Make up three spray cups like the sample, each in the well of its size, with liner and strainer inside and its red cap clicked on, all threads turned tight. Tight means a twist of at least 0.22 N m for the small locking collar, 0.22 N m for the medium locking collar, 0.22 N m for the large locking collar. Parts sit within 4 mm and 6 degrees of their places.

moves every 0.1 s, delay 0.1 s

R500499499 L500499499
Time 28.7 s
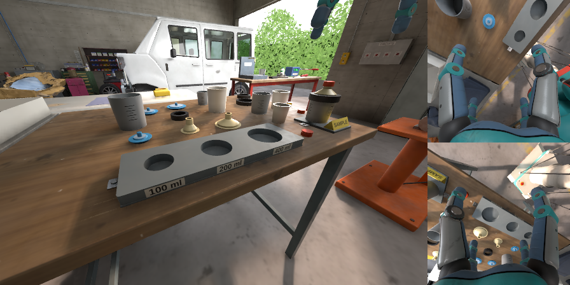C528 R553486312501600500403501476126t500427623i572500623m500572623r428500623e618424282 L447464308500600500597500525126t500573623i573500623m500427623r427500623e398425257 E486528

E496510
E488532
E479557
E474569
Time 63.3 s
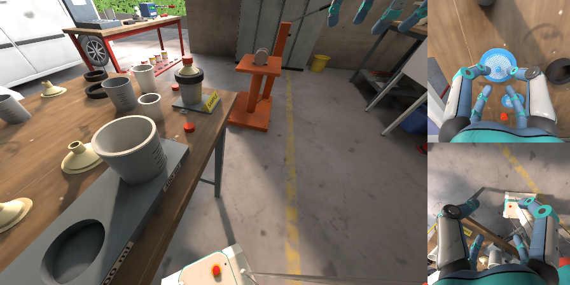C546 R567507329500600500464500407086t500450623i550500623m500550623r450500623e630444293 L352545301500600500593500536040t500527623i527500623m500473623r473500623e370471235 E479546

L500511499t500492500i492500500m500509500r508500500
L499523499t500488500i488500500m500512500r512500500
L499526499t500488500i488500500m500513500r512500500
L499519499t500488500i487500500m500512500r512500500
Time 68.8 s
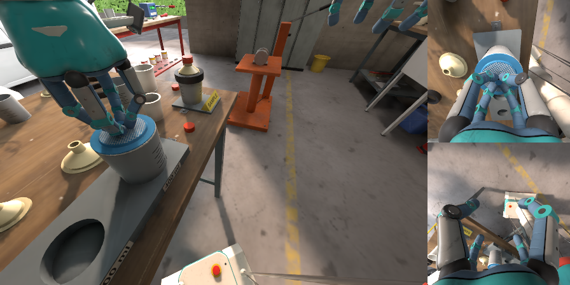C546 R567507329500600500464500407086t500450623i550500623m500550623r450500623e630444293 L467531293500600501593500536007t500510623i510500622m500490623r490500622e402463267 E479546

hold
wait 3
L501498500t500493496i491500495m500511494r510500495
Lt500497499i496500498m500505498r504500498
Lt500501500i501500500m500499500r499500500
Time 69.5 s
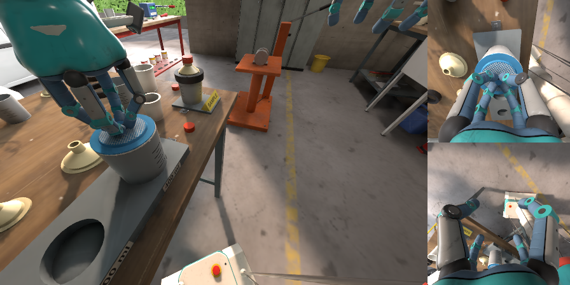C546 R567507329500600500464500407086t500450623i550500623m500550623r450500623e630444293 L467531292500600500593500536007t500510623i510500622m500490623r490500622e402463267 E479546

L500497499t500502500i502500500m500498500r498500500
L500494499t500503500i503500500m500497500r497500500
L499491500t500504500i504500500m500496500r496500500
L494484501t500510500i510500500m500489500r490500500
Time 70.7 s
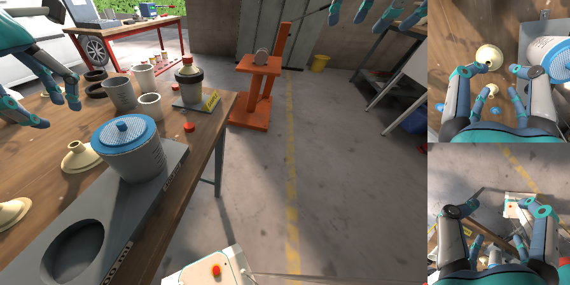C546 R567507329499600500464500407086t500450623i550500623m500550623r450500623e630444293 L435531300500600500593500536051t500532623i532500623m500468623r468500623e384461253 E479546

L489524502
L497517500
L500509499
L501503499500500500500
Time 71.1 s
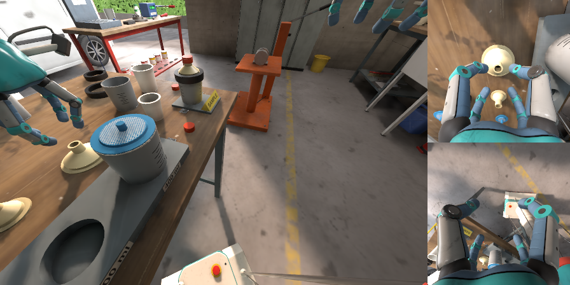C546 R567507329500600500464500407086t500450623i550500623m500550623r450500623e630444293 L430540301500600500593500536051t500532623i532500623m500468623r467500623e382467251 E479546

hold
hold
L500512501t500496500i496500500m500504500r505500500
L500524502t500488500i488500500m500512500r513500500
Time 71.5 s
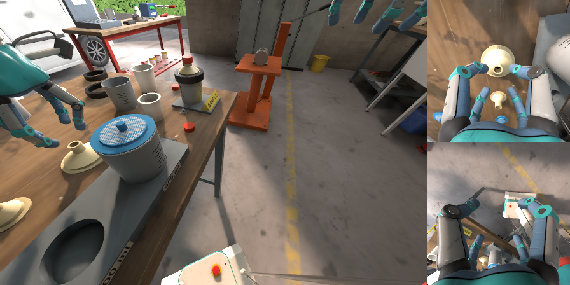C546 R567507329500600500464500407086t500450623i550500623m500550623r450500623e630444293 L430541301500600500593500536051t500532623i532500623m500468623r467500623e382468251 E479546

L500526501t500488500i488500500m500512500
L500520500t500488500i488500500m500512500r513500500
L500511499t500488500i487500500m500513500r513500500
L500504499t500497499i495500498m500505498r506500498
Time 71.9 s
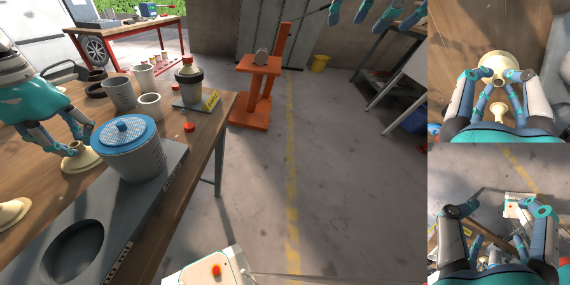C546 R567507329500600500464500407086t500450623i550500623m500550623r450500623e630444293 L430552301500600500593500536025t500518623i520500624m500480623r481500624e384474252 E479546

Lt500493497i490500495m500510495r511500495
Lt500491495i487500493m500514492r514500492
Lm500513494
Lr512500494
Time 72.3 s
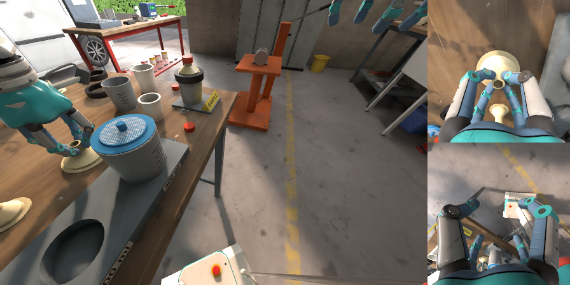C546 R567507329500600500464500407086t500450623i550500623m500550623r450500623e630444293 L430552301500600500593500536017t500514623i516500622m500484622r485500623e384474252 E479546

hold
L500494499
L500489499
L501480499
L502472499
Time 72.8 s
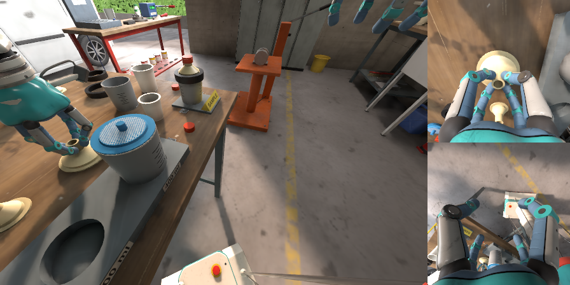C546 R567507329500600500464500407086t500450623i550500623m500550623r450500623e630444293 L430551301500600500593500536017t500514623i516500622m500484623r485500623e383473252 E479546

L503462499
L507454498e499471501
Re500500500 L514448495e502469503
L522447492
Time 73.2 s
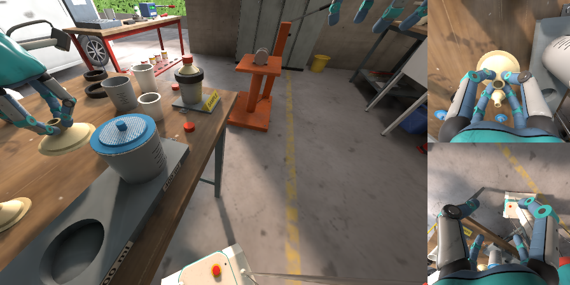C546 R567506329500600500464500407086t500450623i550500623m500550623r450500623e630444293 L432535301500600500593500536017t500514623i516500622m500484623r485500623e382464252 E479546

L534453490
L544467487
L552477485
L554488484
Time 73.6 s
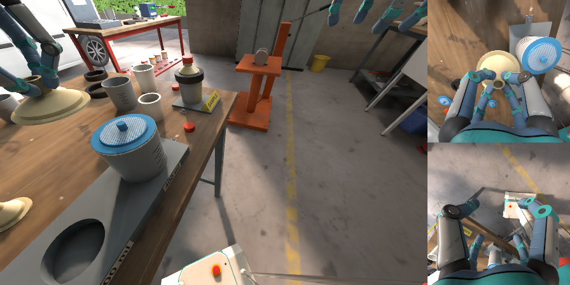C546 R567507329500600500464500407086t500450623i550500623m500550623r450500623e630444293 L443518298500600500593500536017t500514623i515500622m500484623r485500623e387454256 E479546

L547501485
L535510489
L520515494
L508515497
